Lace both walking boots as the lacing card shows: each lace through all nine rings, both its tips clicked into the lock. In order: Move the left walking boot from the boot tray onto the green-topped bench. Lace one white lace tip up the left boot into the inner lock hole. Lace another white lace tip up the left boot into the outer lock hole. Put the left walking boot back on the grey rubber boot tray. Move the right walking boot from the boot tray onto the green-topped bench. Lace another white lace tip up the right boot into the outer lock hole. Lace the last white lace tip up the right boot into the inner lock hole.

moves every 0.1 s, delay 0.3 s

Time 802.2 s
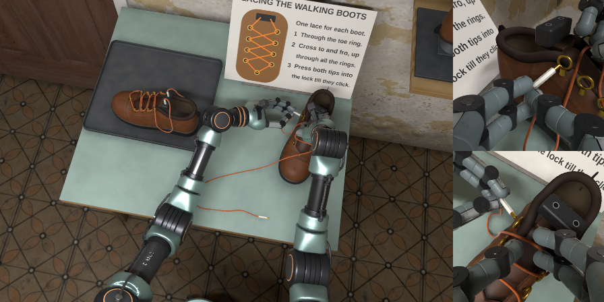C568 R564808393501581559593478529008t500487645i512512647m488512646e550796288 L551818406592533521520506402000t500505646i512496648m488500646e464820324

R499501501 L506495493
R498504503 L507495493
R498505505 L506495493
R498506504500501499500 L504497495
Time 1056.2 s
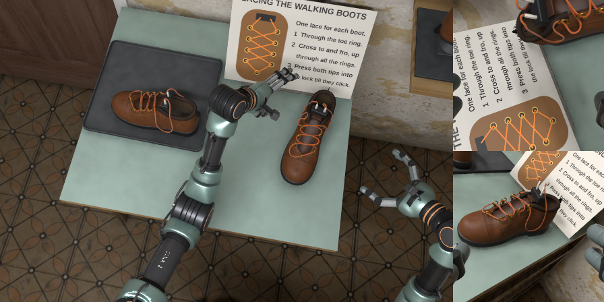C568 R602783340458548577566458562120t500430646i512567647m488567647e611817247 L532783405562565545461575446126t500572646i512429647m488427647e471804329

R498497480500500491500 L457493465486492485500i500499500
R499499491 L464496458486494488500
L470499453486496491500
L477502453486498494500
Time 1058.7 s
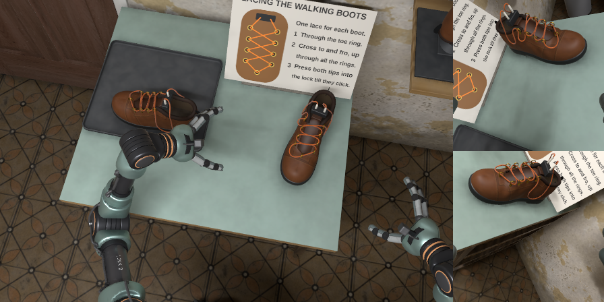C568 R602780323474557578553441561126t500425645i512574646m488573647e618815237 L496780371575558532503546411126t500575646i512426646m488426647e422814325

hold
hold
hold
hold
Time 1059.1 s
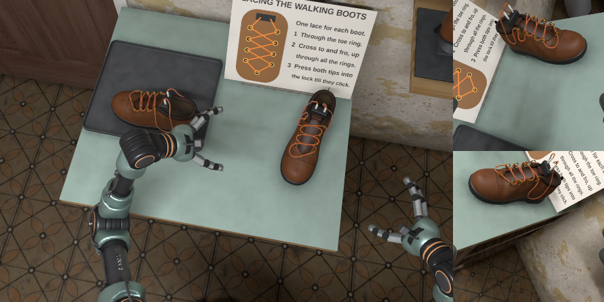C568 R602780323474557578553441561126t500425645i512574646m488573647e618815237 L496780371575558532503546411126t500575646i512426646m488426647e422814325

done
